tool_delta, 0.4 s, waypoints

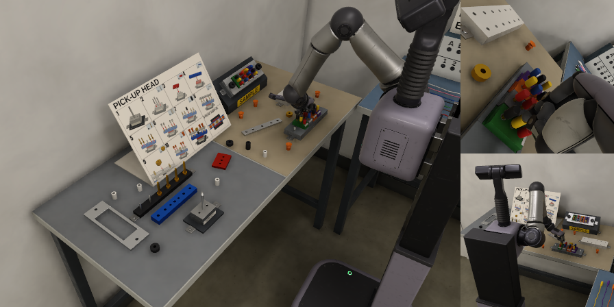R 268 913 1284, 6 99 13, 61 -14 78, 0, tips 18 37 68, 15 39 104, 5 37 62, -8 34 56. Base. Camera 1833, 0 65 76, 100 0 0

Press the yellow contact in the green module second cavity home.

R498498509501500500500t500500500i500502501m500500500r500500500 B500500500
